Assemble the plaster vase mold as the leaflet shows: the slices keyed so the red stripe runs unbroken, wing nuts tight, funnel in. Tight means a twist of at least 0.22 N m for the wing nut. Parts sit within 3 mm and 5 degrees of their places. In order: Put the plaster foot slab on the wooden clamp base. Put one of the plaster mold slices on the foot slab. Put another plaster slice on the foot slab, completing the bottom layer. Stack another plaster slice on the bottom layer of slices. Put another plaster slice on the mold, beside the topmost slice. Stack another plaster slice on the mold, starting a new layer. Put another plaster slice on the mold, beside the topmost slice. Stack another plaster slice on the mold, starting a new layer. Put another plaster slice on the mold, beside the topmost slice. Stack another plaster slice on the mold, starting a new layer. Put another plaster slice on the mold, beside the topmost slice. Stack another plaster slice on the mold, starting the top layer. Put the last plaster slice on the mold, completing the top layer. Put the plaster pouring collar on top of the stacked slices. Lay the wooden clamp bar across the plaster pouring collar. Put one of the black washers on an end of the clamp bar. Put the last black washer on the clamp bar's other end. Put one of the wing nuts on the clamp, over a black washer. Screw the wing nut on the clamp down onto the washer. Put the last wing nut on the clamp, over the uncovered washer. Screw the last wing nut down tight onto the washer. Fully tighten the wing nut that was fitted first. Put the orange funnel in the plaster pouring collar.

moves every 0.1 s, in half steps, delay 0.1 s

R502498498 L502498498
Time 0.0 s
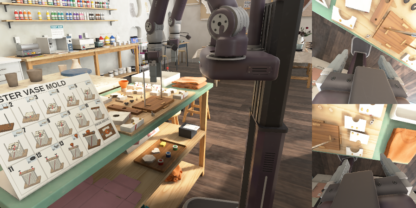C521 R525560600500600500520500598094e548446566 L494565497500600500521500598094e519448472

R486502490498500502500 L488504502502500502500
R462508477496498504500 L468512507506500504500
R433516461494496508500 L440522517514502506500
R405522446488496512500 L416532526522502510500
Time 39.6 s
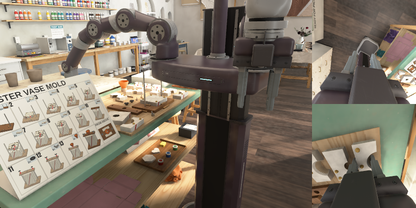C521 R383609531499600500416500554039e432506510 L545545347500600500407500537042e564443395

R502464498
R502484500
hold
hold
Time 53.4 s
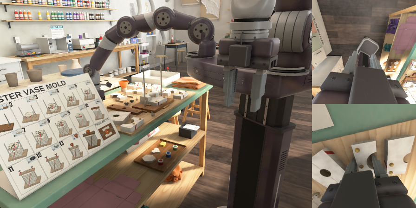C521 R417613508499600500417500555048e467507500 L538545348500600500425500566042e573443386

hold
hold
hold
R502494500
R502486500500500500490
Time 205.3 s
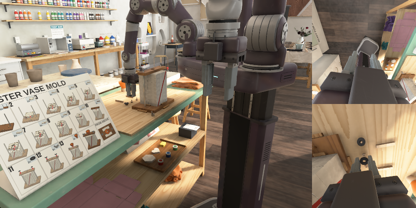C521 R457604556499600500415499552026e479482542 L531545366500600500424500565042e565443404

R506474502500504500500
R512446504500510500500
R522418506500520500500
R532400511500528498500
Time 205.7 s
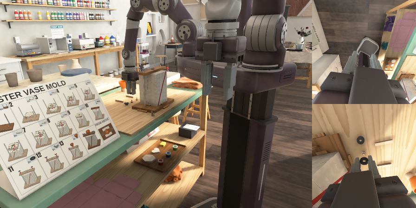C521 R458597557499600500418499557026e483473541 L530545366500600500424500565042e564443404

R540390513498534498500
R546388513498536498500
R554392511498540498500
R566398509500540498500
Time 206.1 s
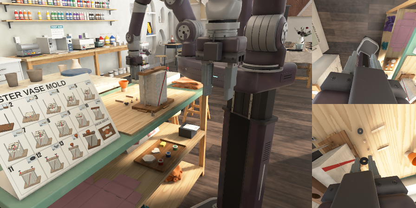C521 R466574560498600500435499576026e498455536 L531545366500600500424500565042e564443404

R582412503500540496500
R598428500498540496500
R608448498498538496500e573456469
R608466498500536496500 Le502502502
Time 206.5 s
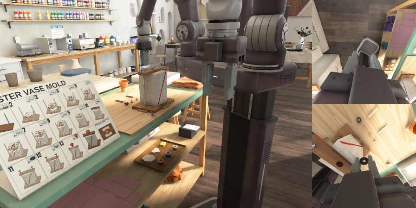C521 R484556561499600500460499591026e516443528 L531545366500600500424500565042e564442404

R586490498500528496500e542484483
R562508497500520494500e518496498
R532508499e504498506
R510504498500504498500e500502502
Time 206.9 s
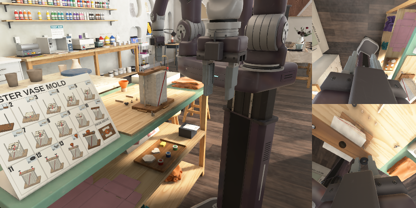C521 R501555561501600500477500597026e522441526 L531545366500600500424500565042e564442404

Re498502500
hold
hold
R502500500
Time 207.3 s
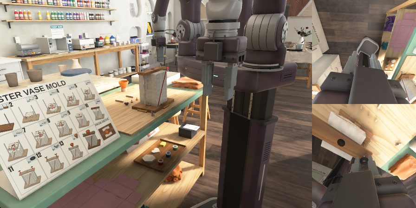C521 R501555561501600500478500598026e522441526 L531545366500600500424500565042e564442404

hold
hold
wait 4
R502506500
R504514500500498500500
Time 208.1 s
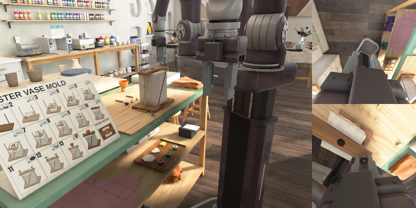C521 R501555561501600500478500598026e522442527 L531545366500600500424500565042e564442404

R504516500
R502512500
hold
hold
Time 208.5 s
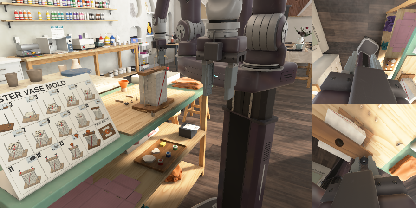C521 R502558561501600500477500597026e521443529 L531545366500600500424500565042e564442404

hold
hold
hold
R500500498
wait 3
R502508500
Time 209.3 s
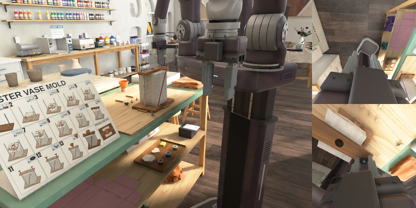C521 R502558561501600500477500597026e520443529 L531545366500600500424500565042e564442404

R502518500
R500518500
R500514500500500500515
R500506500500500500505
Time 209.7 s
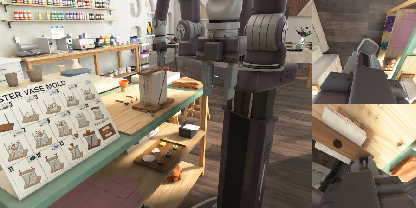C521 R502562561501600500477500597026e519444531 L531545366500600500424500565042e564442404

hold
R500504498
R500500498
R500488498
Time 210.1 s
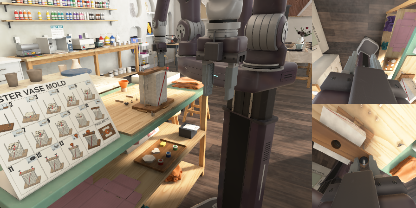C521 R502562561501600500477500597030e519445531 L531545366500600500424500565042e564442404

R500470498
R500452500
R498446500500498500500
R476460498500492500500
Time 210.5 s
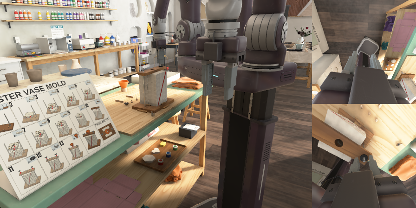C521 R501555561501600500477500597031e523441525 L531545366500600500424500565042e564442404

R446482497500484500504
R414512498498472500500
R392538498498464502500
R386558494498462502500
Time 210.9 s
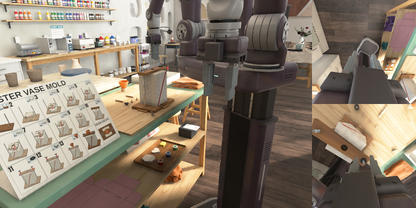C521 R488553561502600500462500593035e514444528 L531545366500600500424500565042e564442404

R392570488500462502500
R406586478500462504500
R423598471500462504500
R437606463500462504500
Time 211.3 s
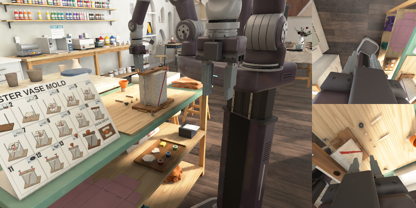C521 R466570557502600500438501579035e494457534 L531545366500600500424500565042e564442404

R443608459500464504500
R451610461500466504500
R459608463500470504500
R471592471500478504500
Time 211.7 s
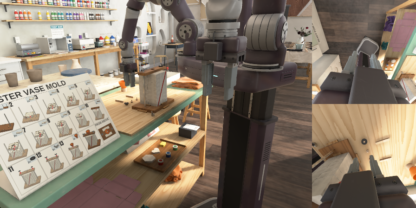C521 R454593549502600500420501560035e478475535 L531545366500600500424500565042e564442404

R482570482500486502500
R494538492
hold
hold
